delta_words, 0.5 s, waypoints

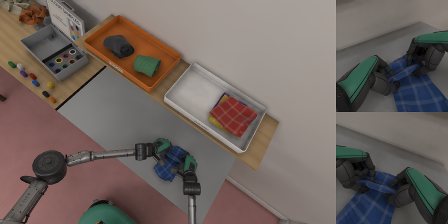R 171 963 145, -32 92 24, 55 -2 83, 10, tips 16 28 124, 16 62 125, 7 43 72, -10 40 64, -21 40 58. L 109 963 180, 33 91 -25, -61 0 -80, 11, tips 17 -27 124, 15 -63 125, 6 -43 72, -9 -40 64, -22 -39 58. Base. Camera 978, 10 91 40, 99 -11 0

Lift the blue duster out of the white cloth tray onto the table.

R right 3 down 3 away 4 tipaway 0 open 35t500477501i500527501m500500502r500500500l500499502 L right 3 down 3 away 4 tipaway 0 open 35t498523500i500473501m500500502r500500502l501500501 B500500500
